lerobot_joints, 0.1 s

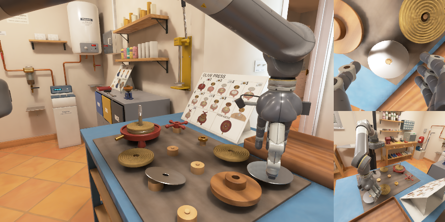R joints 53 69 16 50 -36 74 -72, 571 -536 80, 1 1 -100, 98 18 2, 125, tips 0 -75 176, 30 73 178, 0 73 178, -30 73 178. Torso joints 875. Base. Camera 21 -589 324, 79 57 -24, 58 -81 -1
{"j1.pos": 53.5, "j2.pos": 69.2, "j3.pos": 16.0, "j4.pos": 49.6, "j5.pos": -36.2, "j6.pos": 74.0, "j7.pos": -71.7, "grip.pos": 82, "thumb_x.pos": 0.0, "thumb_y.pos": -75.3, "thumb_z.pos": 175.9, "index_x.pos": 30.3, "index_y.pos": 73.2, "index_z.pos": 178.5, "middle_x.pos": 0.0, "middle_y.pos": 73.1, "middle_z.pos": 178.2, "ring_x.pos": -30.3, "ring_y.pos": 72.7, "ring_z.pos": 178.4, "t1.pos": 874.9, "forward.pos": 0.0, "left.pos": 0.0, "turn_left.pos": 0.0}

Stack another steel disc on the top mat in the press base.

{"j1.pos": 53.5, "j2.pos": 69.1, "j3.pos": 16.0, "j4.pos": 50.1, "j5.pos": -36.1, "j6.pos": 73.2, "j7.pos": -71.2, "grip.pos": 83, "thumb_x.pos": 0.0, "thumb_y.pos": -75.5, "thumb_z.pos": 175.9, "index_x.pos": 30.3, "index_y.pos": 72.8, "index_z.pos": 178.4, "middle_x.pos": 0.0, "middle_y.pos": 73.1, "middle_z.pos": 178.0, "ring_x.pos": -30.3, "ring_y.pos": 73.0, "ring_z.pos": 178.4, "t1.pos": 875.0, "forward.pos": 0.1, "left.pos": 0.0, "turn_left.pos": 0.0}
